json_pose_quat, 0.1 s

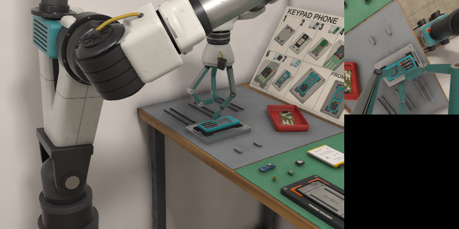R 435 19 49, 0 0 -100, -54 84 0, 10, tips 0 3 199, 13 8 146, -13 7 146. Camera -221 -925 537, 44 81 -39, 87 -49 -1
{"arm": {"position": [0.435, 0.019, 0.049], "rotation": [0.001, -0.284, 0.959, 0.001], "gripper": 0.010, "thumb": [0.000, 0.003, 0.199], "index": [0.013, 0.008, 0.146], "middle": [-0.013, 0.007, 0.146]}}

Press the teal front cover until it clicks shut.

{"arm": {"position": [0.437, 0.019, 0.046], "gripper": 0.009, "thumb": [0.000, 0.000, 0.200], "index": [0.014, 0.008, 0.146], "middle": [-0.014, 0.008, 0.146]}}
